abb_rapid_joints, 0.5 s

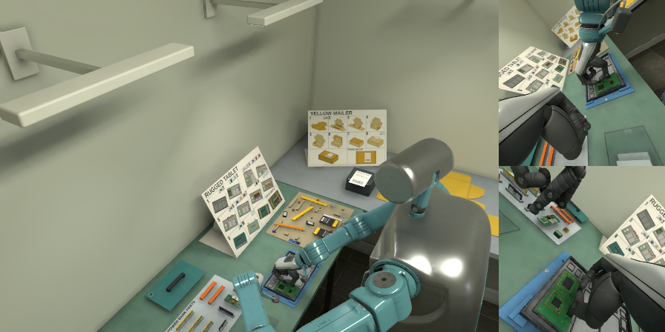R joints 47 1 -71 99 3 -99 71, 435 64 13, 0 1 -100, 100 0 0, 1, tips 18 34 107, 18 56 108, 6 44 63. L joints 77 64 -85 109 93 -46 -26, 459 219 70, 0 0 -100, -43 90 0, 0, tips 21 -44 80, 18 -47 124, 6 -43 74. Torso joints 291. Base. Camera 14 922 1145, 46 -70 -55, -84 -54 -2
T_ROB_R: MoveAbsJ [47.2,0.8,-71.0,99.0,2.6,-98.6,71.5], vmax, fine, tool0;
T_ROB_R: g_MoveTo 1.5;
T_ROB_R: Set_thumb [17.8,33.9,106.7];
T_ROB_R: Set_index [18.5,56.4,108.5];
T_ROB_R: Set_middle [6.3,44.4,62.5];
T_ROB_L: MoveAbsJ [77.5,63.9,-84.9,109.5,92.6,-45.9,-25.8], vmax, fine, tool0;
T_ROB_L: g_MoveTo 0.0;
T_ROB_L: Set_thumb [21.1,-43.9,80.3];
T_ROB_L: Set_index [17.7,-47.2,124.4];
T_ROB_L: Set_middle [5.9,-43.2,74.2];
Set_torso [291.3];
Set_base [0.0,0.0,0.0];

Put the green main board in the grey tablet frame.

T_ROB_R: MoveAbsJ [46.0,1.6,-70.4,99.2,2.7,-96.4,72.3], vmax, fine, tool0;
T_ROB_R: g_MoveTo 0.0;
T_ROB_R: Set_thumb [17.8,35.9,105.7];
T_ROB_R: Set_index [18.5,54.4,107.5];
T_ROB_R: Set_middle [6.3,44.4,62.4];
T_ROB_L: Set_thumb [21.4,-44.2,80.5];
T_ROB_L: Set_index [17.6,-48.0,124.8];
T_ROB_L: Set_middle [5.8,-43.2,74.1];
